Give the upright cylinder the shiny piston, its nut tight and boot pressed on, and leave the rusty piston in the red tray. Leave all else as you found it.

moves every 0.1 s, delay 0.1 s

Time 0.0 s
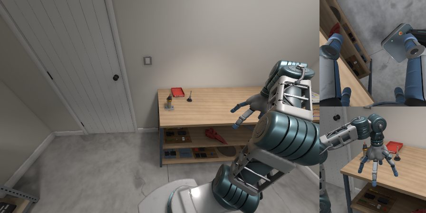C539 R613601347500600500407500464160t500407658i593500658m500593658r407500658e573554290

hold
B504500497
B513500489
B526499477
B539499465
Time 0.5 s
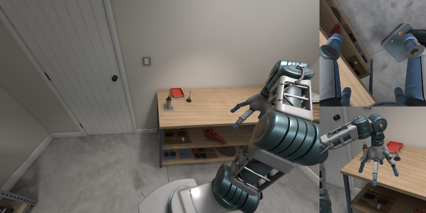C539 R613601348500600500407500464160t500407658i593500658m500593658r407500658e573554289

R500500501 B550498457
B557497452
B561497448
B562497448
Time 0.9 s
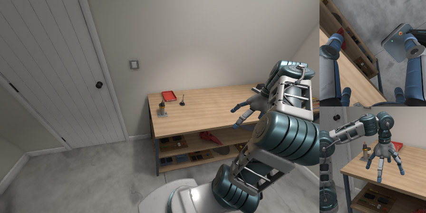C539 R613601347500600500407500464160t500407658i593500658m500593658r407500658e574554288

B560497449
B556497453
R501500499 B548498461
B538499470
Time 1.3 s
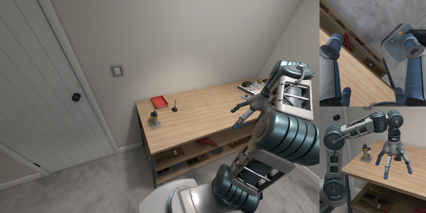C539 R613601347500600500407500464160t500407658i593500658m500593658r407500658e574554288

B526499479
B513500489
R500500499
hold
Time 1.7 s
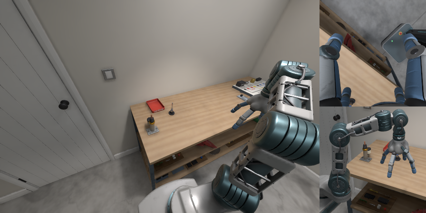C539 R614602347500600500407500464160t500407658i593500658m500593658r407500658e574554289

hold
R499500501
hold
hold
hold
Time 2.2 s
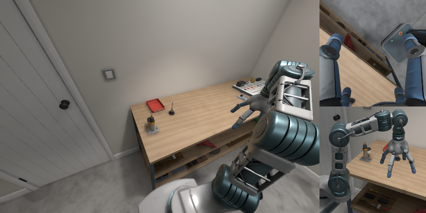C539 R613601347500600500407500464160t500407658i593500658m500593658r407500658e573554290

R500499500
R500493500e500493500
R500485500e500484500
R500478500e500478500
R500476500e500478501
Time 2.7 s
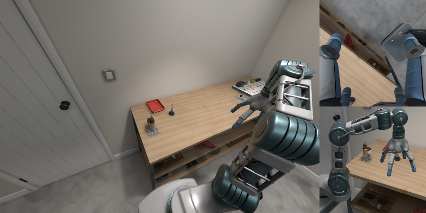C539 R613601347500600500407500464160t500407658i593500658m500593658r407500658e573554290

R500477500e500479501
R500482500e500479499
R499490501e500486499
hold
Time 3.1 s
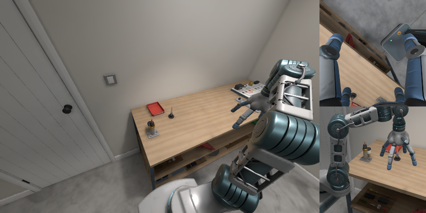C539 R613601347500600500407500464160t500407658i593500658m500593658r407500658e573554290

hold
hold
hold
R494500502500506500500t500503500i497500500m500497500r503500500
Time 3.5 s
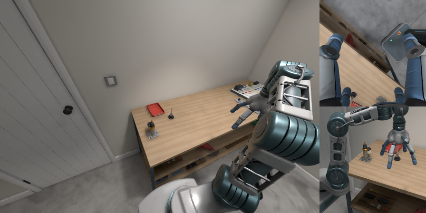C539 R613602348500600500407500464160t500407658i593500658m500593658r407500658e573554290

R486501504500513500500t500512500i488500500m500488500r512500500
R473502508500524500500
R461503512500535500500t500511500i489500500m500489500r511500500
R453503515500542500500t500511499i490500499m500490499r510500499
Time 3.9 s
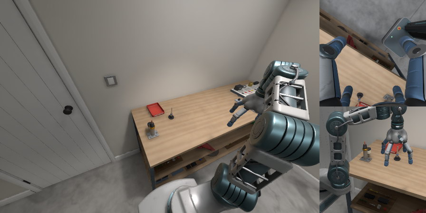C539 R607602349500600500402500482148t500417658i584500658m500584658r416500658e570553289

R450503516500546500500t500511500i489500500m500489500r511500500
R449504516500548501500t500511500i489500500m500489500r511500500
R449504517500548501500t500512500i489500500m500489500r511500500
R449504517500547501500t500512500i489500500m500489500r511500500
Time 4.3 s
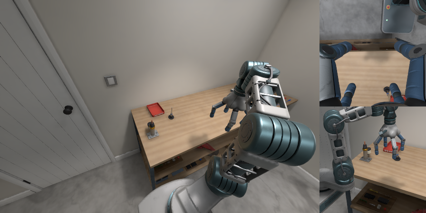C539 R587604355500600500411500545123t500430658i572500658m500572658r428500658e562553289

R449503517500547500500t500511500i489500500m500489500r511500500
R449503516500548500500t500512500i489500500m500489500r511500500e486502510
R449504516500548501500t500512500i489500500m500489500r511500500
R449505516500547501500t500512500i488500500m500488500r512500500
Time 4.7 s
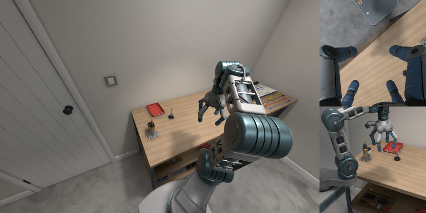C539 R565605362501600500461500592096t500444658i559500658m500559658r441500658e555554291

R448504517500547501500t500512500i488500500m500488500r512500500
R448503517500548500500t500512500i488500500m500488500r512500500
R449503516500548500500t500511500i487500500m500487500r513500500
R449503516500547500500t500506500i488500500m500488500r512500500
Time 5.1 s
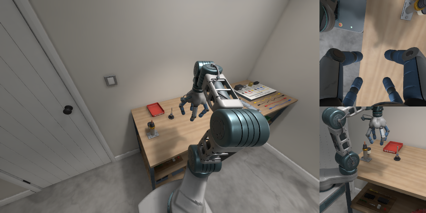C539 R544607368500600500529500596068t500459658i546500658m500546658r454500658e547554297

R449503516500547500500t500503500i494500500m500494500r506500500
R449502516500547500500t500504499i495500499m500495499r505500499
R449502516500547499500t500501500e471498518
R449503516500547499500i498500500e469498517
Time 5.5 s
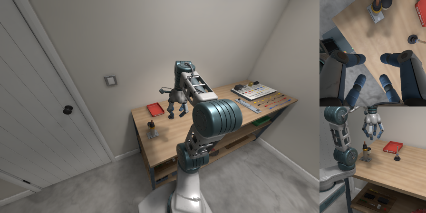C539 R522609375500600500583501555051t500466658i536500658m500536658r464500658e536553306

R449503516501549500500i499500500m500499500r501500500e465499517
R448502516501549500500t500499500e465500518
R450503515501547500500e467501518
R454503515501545500500e469501519
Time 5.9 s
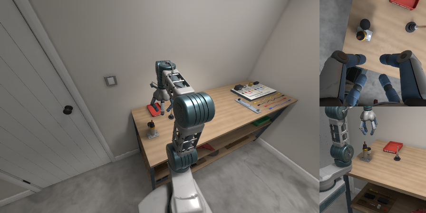C539 R500611381500600500599499489048t500467658i534500657m500534657r466500657e523553313

R457503514501541500500e471502517
R467502510501530501500e479502512
R481501506500519501500
R493500503500509500500
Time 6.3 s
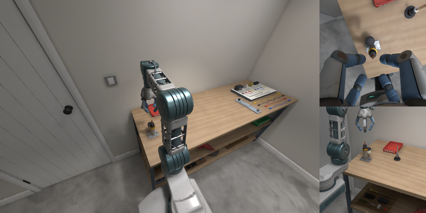C539 R482612386500600500578500437049t500466658i534500657m500534657r466500657e511554320

hold
hold
hold
R501505499
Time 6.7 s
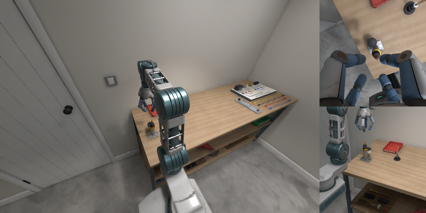C539 R480612387500600500572499431049t500466658i534500657m500534657r466500657e509554322

R502513497
R505525494500498500500
R507536491
R509544490500497501500
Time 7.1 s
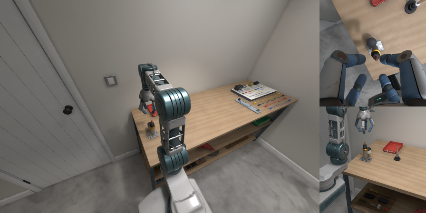C539 R481618386501600500573499432049t500466658i534500657m500534657r466500657e510554320

R508547490500497501500
R506547493501497500500
R503545496
R500538499500498500500
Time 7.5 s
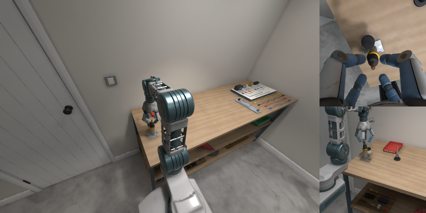C539 R484637382500600500576500435049t500466658i534500657m500534657r466500657e511553318

R500528500t500505500i495500500m500495500r505500500
R501520500
R500514500t500505500i495500500m500495500r505500500
R500508500i495500500m500495500r505500500
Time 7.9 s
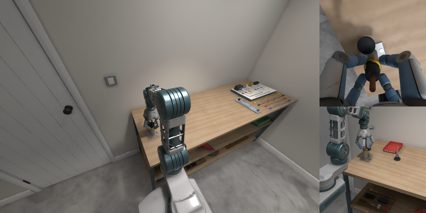C539 R484650382500600499577500436042t500470658i531500657m500531657r469500657e509554322

Rt500500499i499500500m500495500r505500500
Rt500506498i492500497m500492497r508500497
Rt500517492i475500488m500476488r524500488
Rt500522490i468500483m500470483r531500483
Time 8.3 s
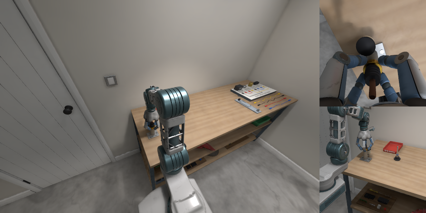C539 R484652382500600500577500436038t500470657i529500658m500528658r472500658e509554323

Rt500522489i467500481m500469481r532500481
R500499500500497500500t500525487i463500477m500464477r537500477
R500499500500485500500t500528485i459500473m500461474r540500473
R500499500500471500500
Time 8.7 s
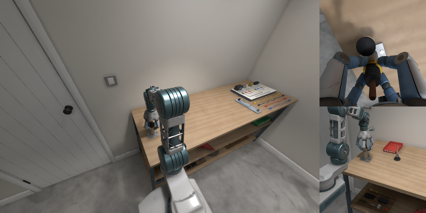C539 R484653382500600500579500439035t500473656i527500657m500526657r473500657e509554323

R500499500500458500500
R500499500500448500500
R500499501500443500500e513500505
R500499501500443501500
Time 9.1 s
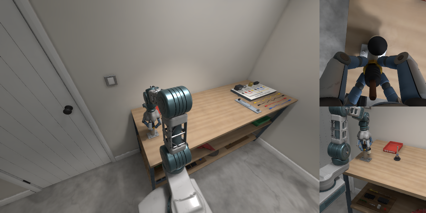C539 R485653382501600500600499497034t500473656i527500657m500526657r474500657e511554324

R500499501500443501500
R500499501500443500500
R500499501500443500500
R500499501500443500500
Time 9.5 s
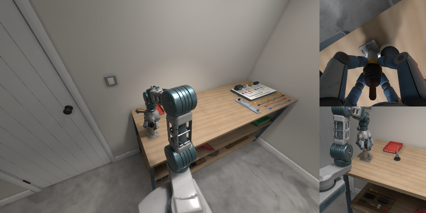C539 R485653382501600500569500572034t500473656i527500657m500526657r474500657e515555326

R500499501500443500500
R499499501500443500500
R499499501500444500500
R499499501500444500500
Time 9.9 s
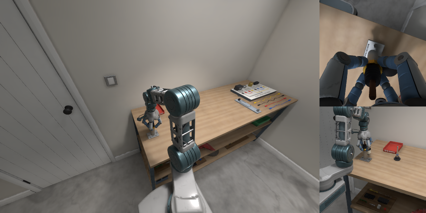C539 R484653382500600500494500600034t500473656i527500657m500526657r474500657e518555327

R499499500500443500500
R499499500499443500500
R499499500499443500500
R499499500500443500500
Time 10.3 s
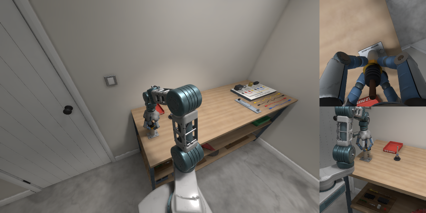C539 R484653382500600500423500563034t500473656i527500657m500526657r474500657e520556328

R499499500500443500500
R499499500500443500500
R499499500500443500500
R499499499500443500500
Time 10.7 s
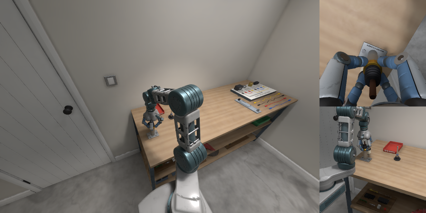C539 R484652382500600500401500486034t500473656i527500657m500526657r474500657e522556329

R500499499500444500500
R500499499500444500500
R500499499500443500500
R500499499500444500500
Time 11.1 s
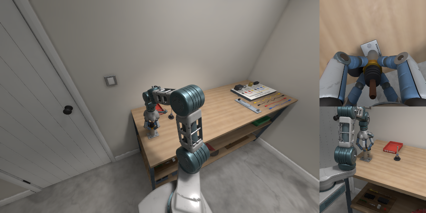C539 R484652382500600500443500418034t500473656i527500657m500526657r474500657e523557330

R500499499500452500500t500527486i460499473m500461473r540499473
R500499500500463501500t500520491i468499482m500469482r531499482
R500499500500479501500t500507497i488500495m500489495r511500495
Rt500499500i501500500m500501500r499500500
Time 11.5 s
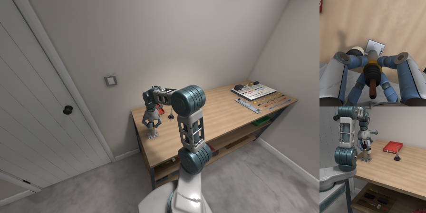C539 R484652382500600500503500400035t500473656i527500657m500526657r473500657e525557330

Rt500497500i503500500m500503500r497500500
Rt500496500i504500500m500503500r496500500
hold
Rt500499500
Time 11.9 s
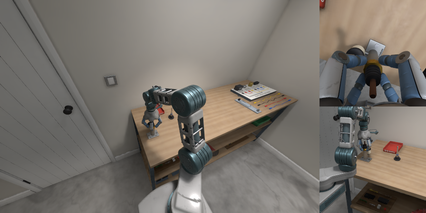C539 R484652382500600500505500400042t500469657i531500657m500530657r470500657e525557330

R501500500i502500500m500503500r498500500
Rt500499500r498500500
Rt500499501m500503500
Rt500498501
Rr499500500
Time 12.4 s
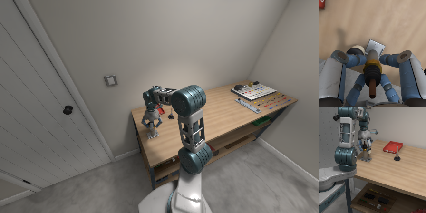C539 R484652382500600500505500400048t500467657i533500657m500533657r467500657e525557330

hold
R500500500500502500500
R500500500500514500500
R500500500500528499500
R499499500500542499500
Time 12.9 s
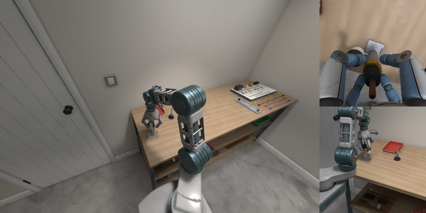C539 R484652382500600500491500400048t500466658i533500657m500534657r466500657e525557330

R499499500500552500500e500500499
R500500500500557500500
R501500500500557500500
R500500500500557500500
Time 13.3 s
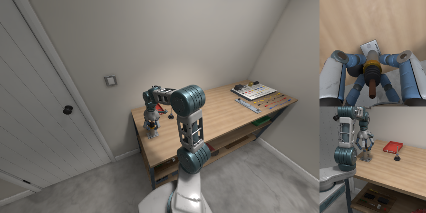C539 R484652382500600500426500433048t500466658i533500657m500534657r466500657e524557330

R500500500500558500500
R500500500500558500500
R500500500500557500500
R500500500500557500500
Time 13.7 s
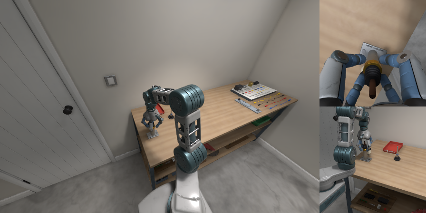C539 R484652382500600500401500510048t500466658i533500657m500534657r466500657e522556329

R501500500500557500500
R500500500500558500500
R500500500500558500500
R500500500499557500500e497499500
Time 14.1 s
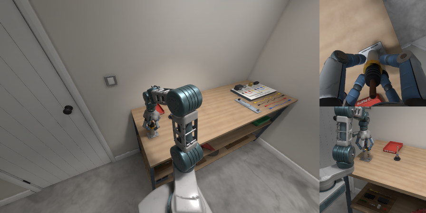C539 R484652382500600500441500581048t500466658i533500657m500534657r466500657e520555328

R500500500500557500500
R500500500500557500500
R499500500500557500500
R500500500500558500500
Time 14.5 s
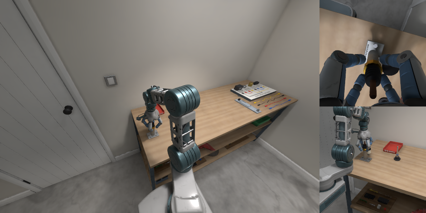C539 R484652382500600500520500598048t500466658i533500657m500534657r466500657e518555327

R501500500500558500500
R500499500500557500500
R500499500500555500500t500505500i495500500m500496500r504500500
R500500500500548500500
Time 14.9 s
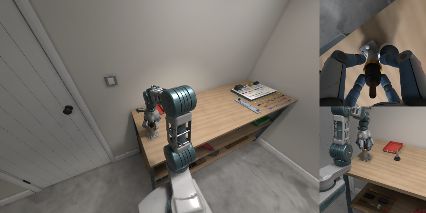C539 R484652382500600500586500551048t500466658i533500657m500534657r466500657e515555325

R500500500500538500500t500505500m500496500r504500500
R500500500500521500500t500505500i495500500m500496500r504500500
Rt500500499i501500500m500496500r504500500
R500500500500501500500t500499500i501500500m500501500r504500500
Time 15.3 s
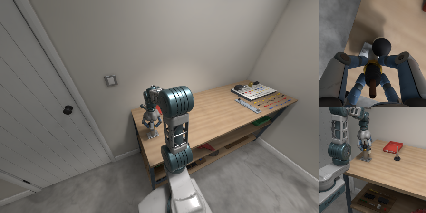C539 R484652382500600500600500508039t500471658i529500658m500530657r471500657e513554324

Rt500512495i483500493m500485494r515500494
R500500500t500521491i470500485m500473486r527500486
R500500500501497500500t500521490i470500484m500472485r527500485
R500500500501486500500t500521490i469500483m500471484r529500484e506500502
